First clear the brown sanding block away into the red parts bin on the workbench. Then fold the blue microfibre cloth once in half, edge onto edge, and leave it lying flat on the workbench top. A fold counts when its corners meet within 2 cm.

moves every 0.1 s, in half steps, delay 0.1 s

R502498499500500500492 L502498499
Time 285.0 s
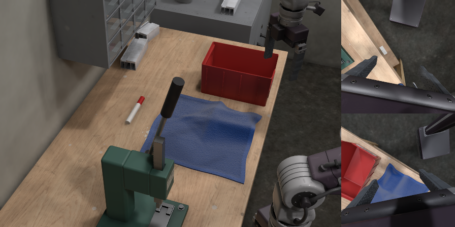C542 R585700527500600500544500410110e611603476 L553709367500600500543500410110e613619365

R500506500500510500500
R499520503499526503477
R498538507499546504500 L501500497
R498552513499564504485
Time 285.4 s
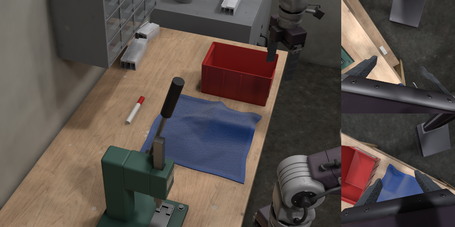C542 R584703527499600499532500405087e610604477 L554708367500600500543500410110e613619365

R496562514497576505500
R496564514497580505484
R496564514497580505500
R497564516500578506485
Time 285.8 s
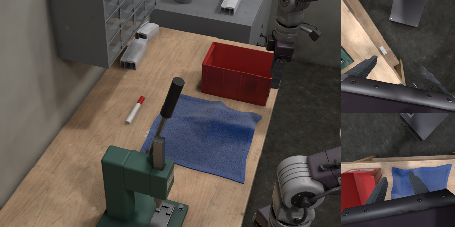C542 R583716531496600499479498402056e608608484 L553709367500600500543500410110e613619365

R495562516500578506500
R497562516500580506484
R496560514497580505500
R496558514497578505500
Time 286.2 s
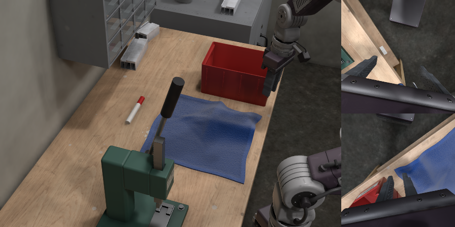C542 R582730534492600502429495430025e606614492 L553709367500600500543500410110e613619365

R496564514499560504500
R498574511501534504500
R499572509
R500558506
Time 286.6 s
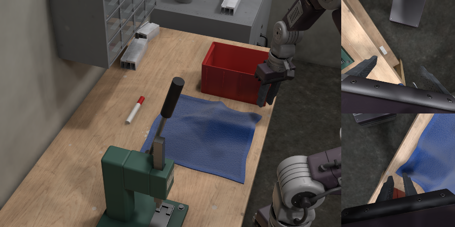C542 R581744537490599503409493460025e603623500 L553709367500600500543500410110e613619365

R501534504
R501512502
R501500497
hold
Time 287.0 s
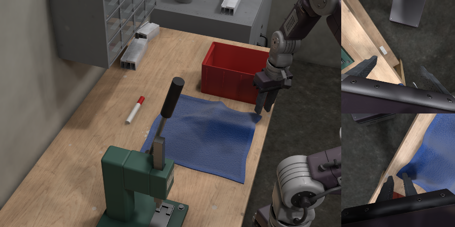C542 R581751538490599504409493459025e601629504 L553709367500600500543500410110e613619365

hold
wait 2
R502496499
hold
hold
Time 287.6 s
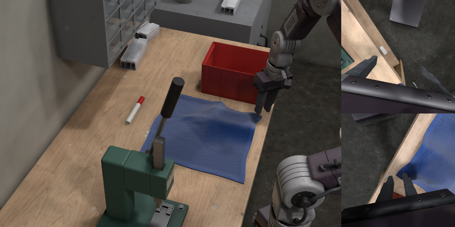C542 R581751538490599504409493459025e601629504 L553709367500600500543500410110e613619365

hold
R501508497
R502518499
R502526499
